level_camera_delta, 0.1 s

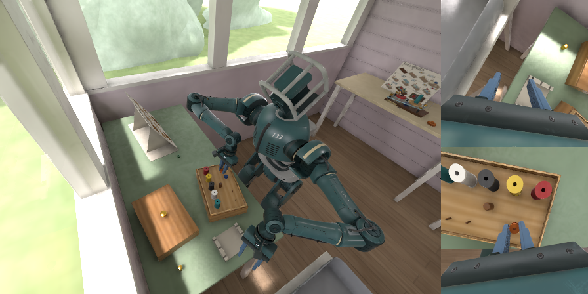R 76 840 679, -17 98 -13, -66 -1 75, 20. L 161 791 228, -26 92 -28, -75 -1 67, 56. Base. Camera 949, 5 70 71, 100 -8 0

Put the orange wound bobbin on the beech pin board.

R530500458499495499480 L500500500500500500500 B500500500
